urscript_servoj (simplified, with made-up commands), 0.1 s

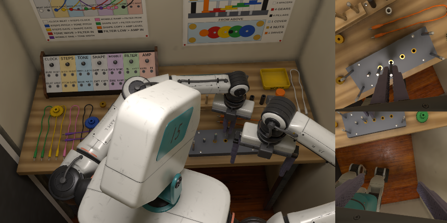R joints 131 58 -90 127 -51 104 -106, 280 -220 269, 0 0 -100, 0 -100 0, 128. L joints 102 -12 -101 57 107 -85 67, 478 -111 105, 0 0 -100, 0 -100 0, 8. Torso joints 362. Base. Camera -210 -135 1178, 54 20 -82, 30 -95 -3
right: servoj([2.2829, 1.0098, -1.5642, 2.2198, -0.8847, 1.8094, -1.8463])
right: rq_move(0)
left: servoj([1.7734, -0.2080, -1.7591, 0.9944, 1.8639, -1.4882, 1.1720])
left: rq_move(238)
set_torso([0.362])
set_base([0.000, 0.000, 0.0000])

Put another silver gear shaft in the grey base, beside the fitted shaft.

left: servoj([1.7691, -0.2072, -1.7602, 0.9955, 1.8612, -1.4843, 1.1714])
left: rq_move(254)
set_base([0.000, 0.000, 0.0001])
